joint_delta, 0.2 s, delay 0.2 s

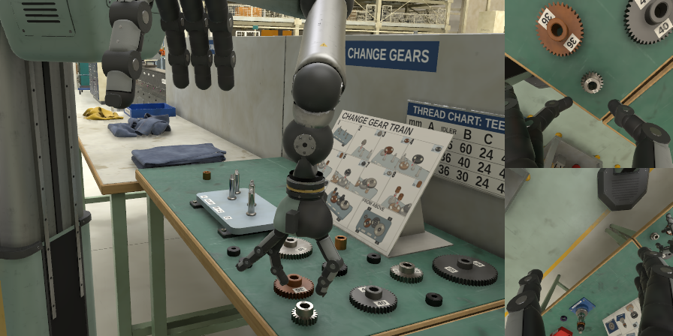R joints -5 122 11 130 -72 27 49, 375 -397 422, 0 0 -100, 0 100 0, 126, tips 0 -75 145, 23 74 147, 0 74 147, -23 74 147. L joints 80 -1 -119 85 -60 -7 -17, 430 -42 76, 0 0 -100, 97 -23 0, 49, tips 0 36 145, 23 -100 131, 0 -30 147, -23 -100 131. Torso joints 938. Base. Camera 553 -763 450, -27 93 -25, 96 28 2

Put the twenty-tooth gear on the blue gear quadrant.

R500500500500500500500500 L497500499500502494505492t500495500i500497497m500502500r500497497 B500500500
